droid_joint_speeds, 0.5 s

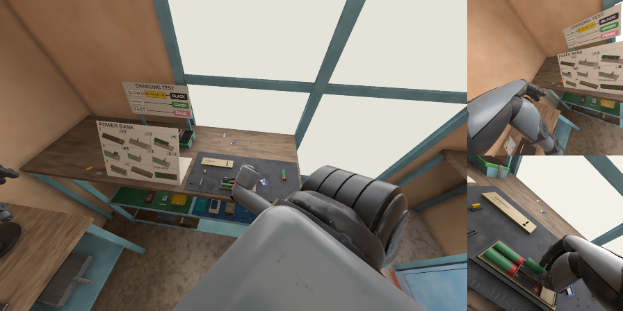R joints -28 17 -9 116 -21 -69 66, 371 -387 901, -1 -1 -100, 61 -79 0, 12, tips 17 33 123, 25 61 124, 6 60 125, -13 42 57. L joints 47 64 -28 131 57 -96 61, 538 176 1288, 0 0 -100, -100 0 0, 96, tips 17 13 122, 29 -106 123, 6 -107 125, -18 -107 121. Torso joints 827. Base. Head -44 49. Camera 106 -54 1578, 47 -46 -75, -70 -72 0

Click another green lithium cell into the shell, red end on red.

[0.01, -0.01, -0.01, -0.06, -0.02, 0.05, 0.02, 0.99, 0.000, 0.000, 0.000, 0.000, 0.000, 0.000, 0.000, 0.000, 0.000, 0.000, 0.000, 0.000, 0.00, 0.00, 0.00, 0.00, 0.00, 0.00, 0.00, 0.00, 0.000, 0.000, 0.000, 0.000, 0.000, 0.000, 0.000, 0.000, 0.000, 0.000, 0.000, 0.000, 0.000, 0.000, 0.000, 0.000, 0.00, 0.00]
